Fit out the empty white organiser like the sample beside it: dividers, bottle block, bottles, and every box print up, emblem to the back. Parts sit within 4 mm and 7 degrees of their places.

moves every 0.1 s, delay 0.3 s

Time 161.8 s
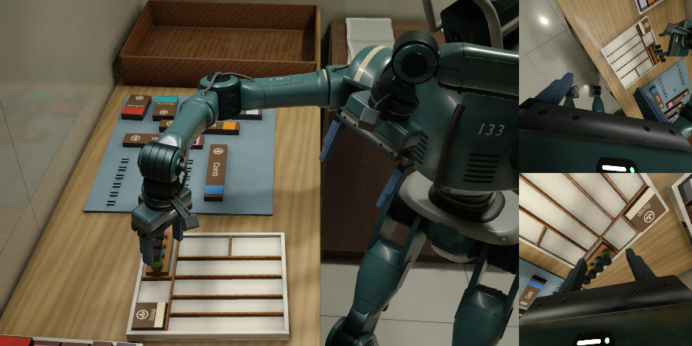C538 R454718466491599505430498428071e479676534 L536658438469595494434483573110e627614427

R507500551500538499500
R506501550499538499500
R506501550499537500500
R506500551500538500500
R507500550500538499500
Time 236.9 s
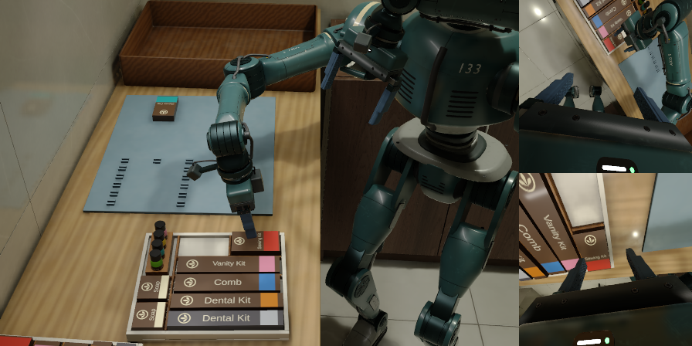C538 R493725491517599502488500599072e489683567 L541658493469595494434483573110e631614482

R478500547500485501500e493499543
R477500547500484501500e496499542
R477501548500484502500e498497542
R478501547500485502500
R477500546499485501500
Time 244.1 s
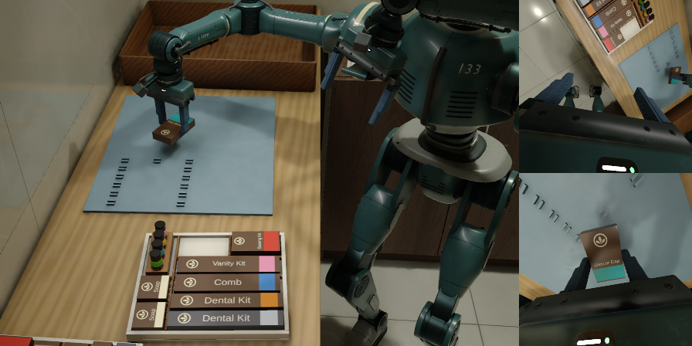C538 R448723566500600501417499556057e491677627 L541658494469595494434483573110e631614482

R514500448500517500500
R514499448500517500500
R514500449500518500500
R514500448499518500500
R514500448499517501500
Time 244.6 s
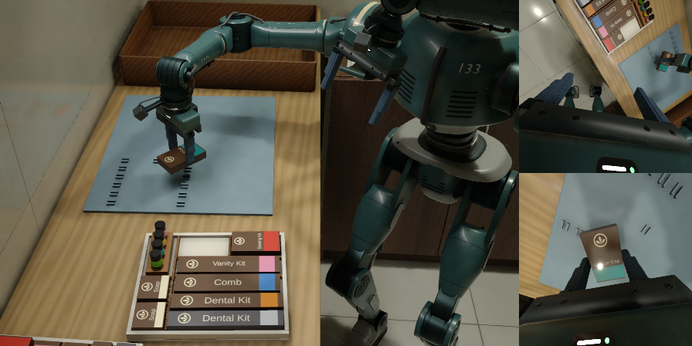C538 R455723537499600501439499579057e484679605 L541658493469595494434483573110e631614482

R514500448500517501500
R514500449500517500500
R514500449499517500500
R514500449499517501500
R513500452500516501500
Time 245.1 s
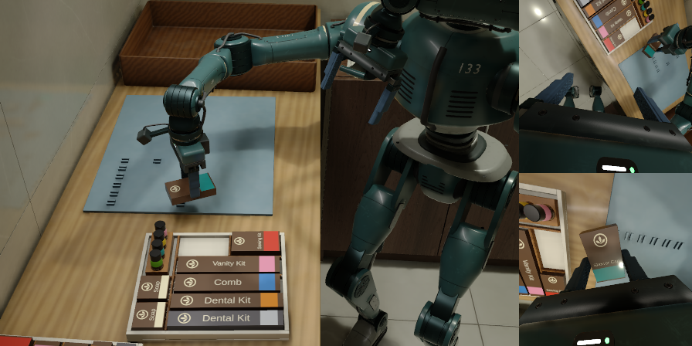C538 R463723508499600501469499595057e485680579 L541658493469595494434483573110e631614482

R511502458500514500500
R508508470499509500500
R505513482499506500500
R502513492
R500509498
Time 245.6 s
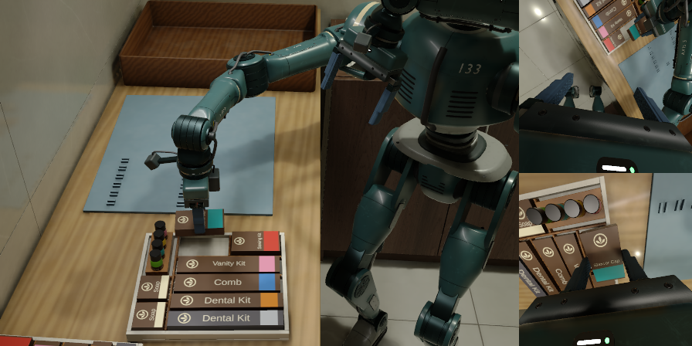C538 R470724484499600500496499600057e495679554 L541658493469595494434483573110e631614482

R500504500
R500501500
hold
hold
hold
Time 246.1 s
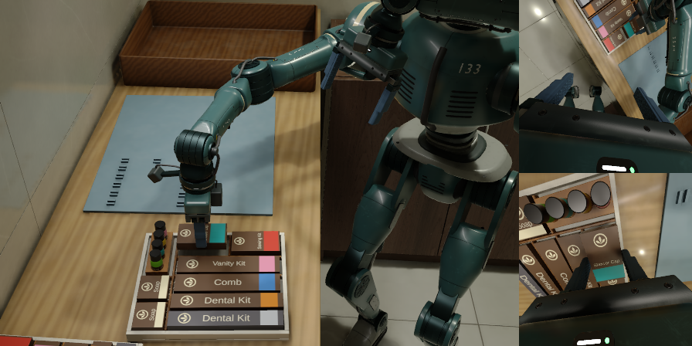C538 R470728482499600500498500600057e496680552 L541658493469595494434483573110e631614482

R500504500
R501508500
R501508500
R500505500
R499505500
R500506500
R500506500
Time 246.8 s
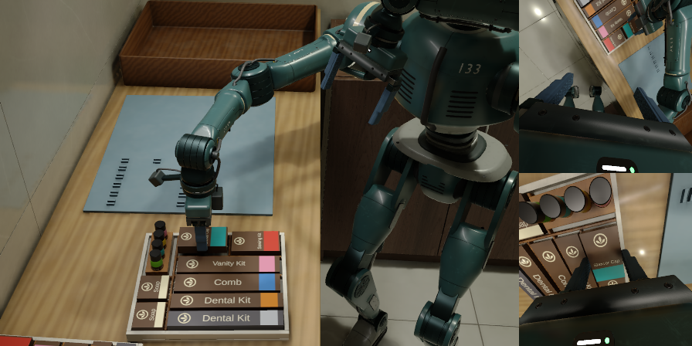C538 R470731482499600500498500600057e496682553 L541658493469595494434483573110e631614482

R500505500
R500503500
hold
hold
R500500500500500500507
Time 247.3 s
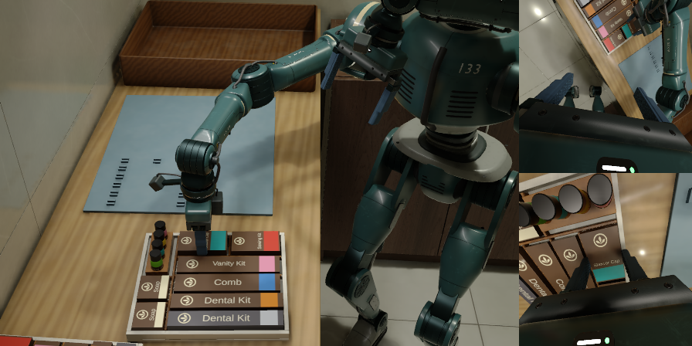C538 R470734482499600500498500600057e496683553 L541658493469595494434483573110e631614482

hold
hold
hold
hold
hold
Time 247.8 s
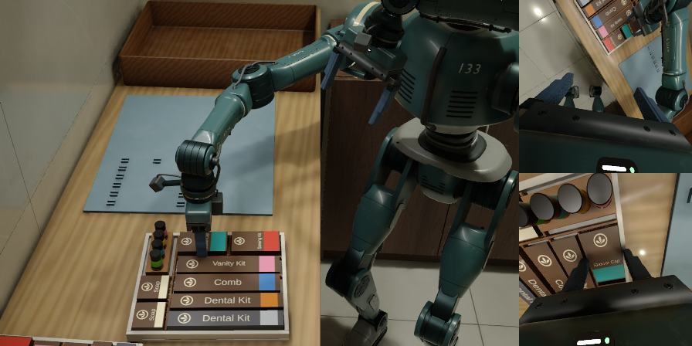C538 R470734482499600500498500600064e496683553 L541658493469595494434483573110e631614482

R500498500
R500496500
R500489500
R500482501
R499475504
R498470508500500500540
R497468517500500500540
R495467525500500500540
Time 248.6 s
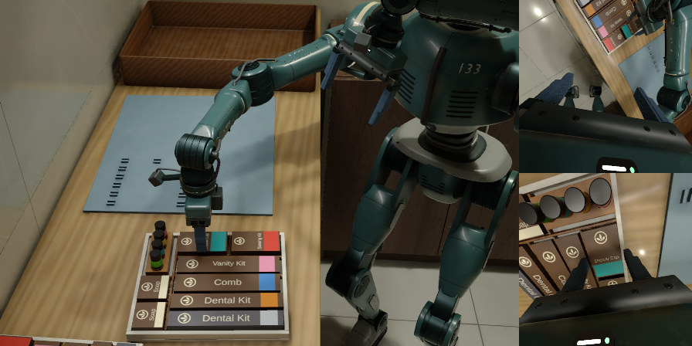C538 R470727482499600500498500600064e495680553 L541658493469595494434483573110e631614482

R493467533500500500537
R493468538
R492472542e486486538
R492478542e489481541
R493486541e491486538
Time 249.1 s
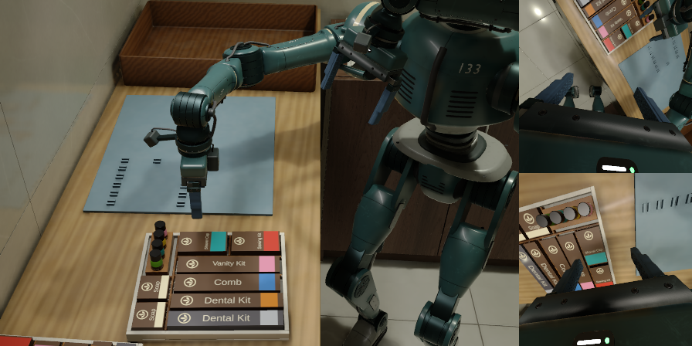C538 R468710495498600499498501600096e488673568 L541658493469595494434483573110e631614482

R493493538501500499500e494495534
R494497532
R495500525
R497503515
R499507508
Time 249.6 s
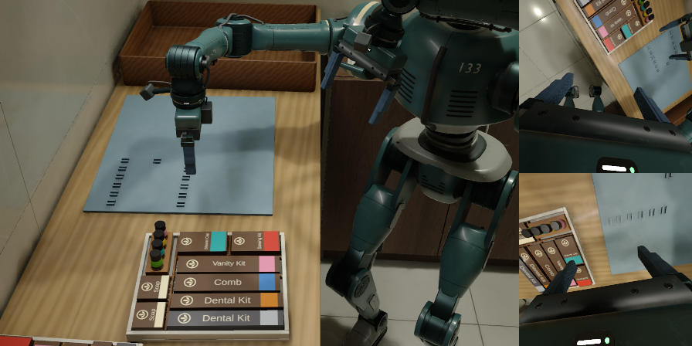C538 R464702517499600500499500600110e484668588 L541658494469595494434483573110e631614482

R500507503
R499506501
hold
hold
hold
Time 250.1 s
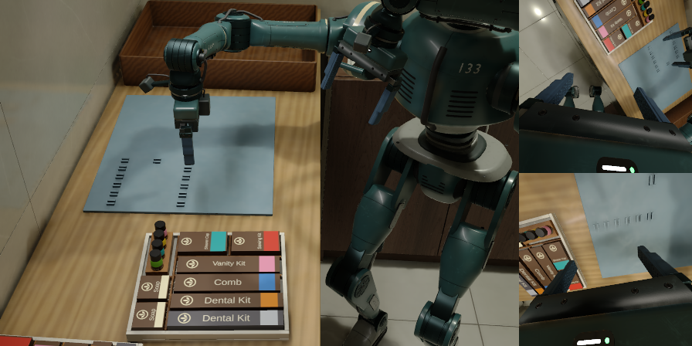C538 R463704523499600500498500600110e484670593 L541658493469595494434483573110e631614482

hold
hold
R501499499
hold
hold
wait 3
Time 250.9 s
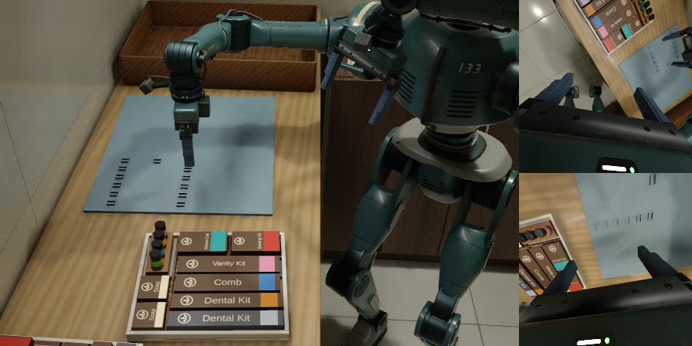C538 R463704523499600500498500600110e484670593 L541658493469595494434483573110e631614482

hold
hold
hold
hold
hold
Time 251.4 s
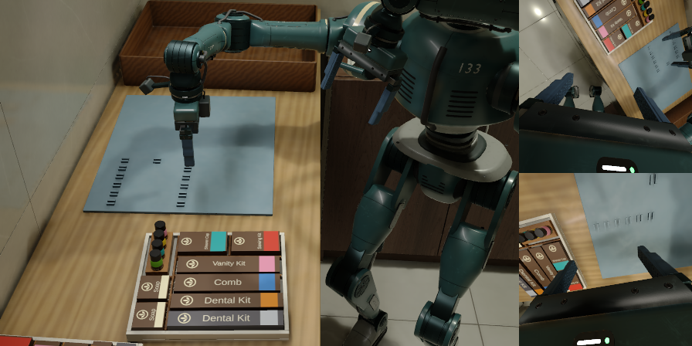C538 R463704523499600500498500600110e484670593 L541658493469595494434483573110e631614482

hold
hold
hold
hold
hold
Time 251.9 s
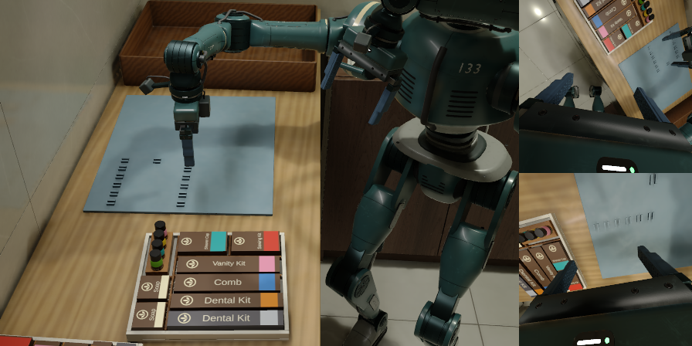C538 R463704523499600500498500600110e484670593 L541658493469595494434483573110e631614482

done
